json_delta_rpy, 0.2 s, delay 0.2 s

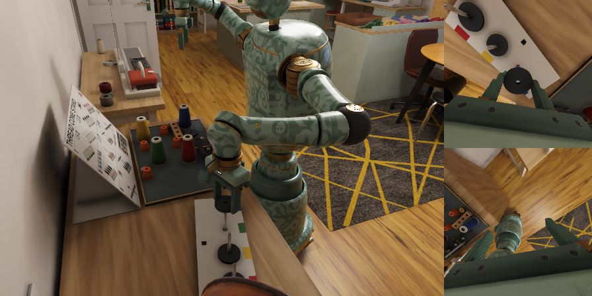R 360 -384 295, 0 0 -100, -34 -94 0, 110. L 411 518 122, 1 0 -100, 43 -90 0, 57. Base. Camera 581 1083 666, -23 -81 -54, -96 26 1

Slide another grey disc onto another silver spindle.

{"left": {"position": {"x": 0.1, "y": -0.1, "z": -9.8}, "grip": 0.42}}
